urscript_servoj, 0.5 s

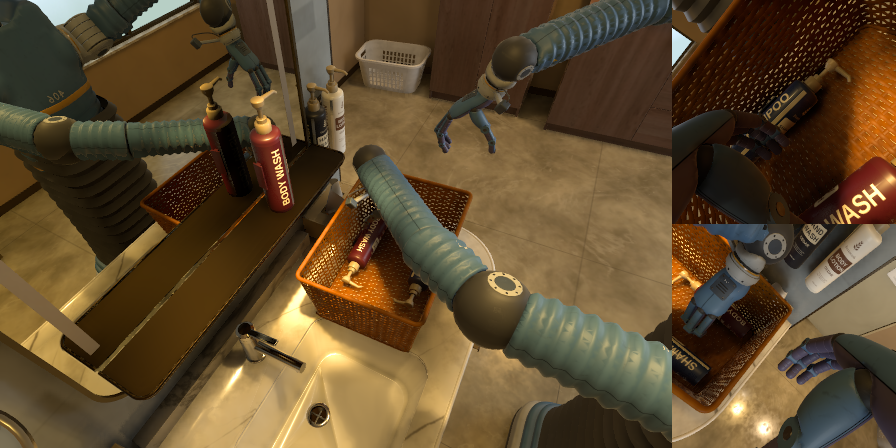R joints 131 49 -124 107 -86 66 -127, 706 -270 308, -23 -1 -97, 97 2 -23, 97, tips 15 -15 141, 23 97 142, 6 97 142, -11 98 137. L joints 94 1 -105 48 120 -97 -132, 845 -87 94, 22 1 -98, 98 4 22, 97, tips 15 14 141, 23 -98 142, 6 -97 142, -10 -98 137. Torso joints 380. Camera 575 577 937, 36 -56 -74, -87 -48 -6
servoj([2.2842, 0.8488, -2.1618, 1.8665, -1.5048, 1.1465, -2.2139]) # right
rq_move(42) # right
set_thumb([0.015, -0.015, 0.141]) # right
set_index([0.023, 0.097, 0.142]) # right
set_middle([0.006, 0.097, 0.142]) # right
set_ring([-0.011, 0.098, 0.137]) # right
servoj([1.6427, 0.0160, -1.8364, 0.8461, 2.0972, -1.6868, -2.3061]) # left
rq_move(42) # left
set_thumb([0.015, 0.014, 0.141]) # left
set_index([0.023, -0.098, 0.142]) # left
set_middle([0.006, -0.097, 0.142]) # left
set_ring([-0.010, -0.098, 0.137]) # left
set_torso([0.380])

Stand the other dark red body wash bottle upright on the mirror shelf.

servoj([2.2841, 0.8478, -2.1620, 1.8678, -1.5061, 1.1460, -2.2115]) # right
rq_move(41) # right
set_thumb([0.015, -0.014, 0.141]) # right
set_ring([-0.011, 0.097, 0.138]) # right
servoj([1.5325, -0.0456, -1.7183, 0.6741, 1.9512, -1.7567, -2.3850]) # left
set_thumb([0.015, 0.015, 0.141]) # left
set_middle([0.006, -0.098, 0.142]) # left
